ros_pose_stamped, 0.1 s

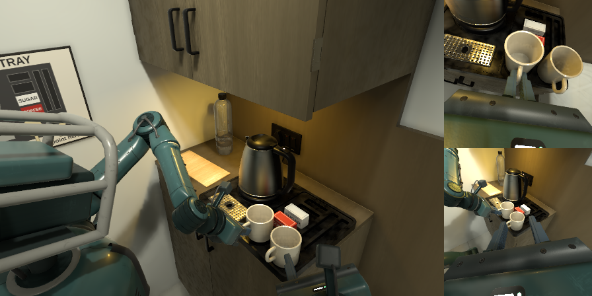R 394 -202 239, 55 77 -33, 83 -46 30, 46. L 441 38 74, 73 7 -68, 9 -100 -1, 8. Base. Camera 125 -399 629, 45 75 -49, 84 -53 -5
right_pose: {position: {x: 0.3938, y: -0.2022, z: 0.2389}, orientation: {x: -0.655, y: -0.487, z: -0.550, w: 0.178}}
right_gripper: {position: 0.0460}
left_pose: {position: {x: 0.4412, y: 0.0381, z: 0.0743}, orientation: {x: -0.916, y: -0.037, z: -0.400, w: 0.021}}
left_gripper: {position: 0.0085}
base: {forward: 0.0000, left: 0.0000, turn_left: 0.000}

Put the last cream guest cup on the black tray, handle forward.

right_pose: {position: {x: 0.3934, y: -0.2024, z: 0.2389}, orientation: {x: -0.655, y: -0.487, z: -0.549, w: 0.178}}
left_pose: {position: {x: 0.4411, y: 0.0381, z: 0.0682}, orientation: {x: -0.915, y: -0.037, z: -0.402, w: 0.021}}
left_gripper: {position: 0.0005}
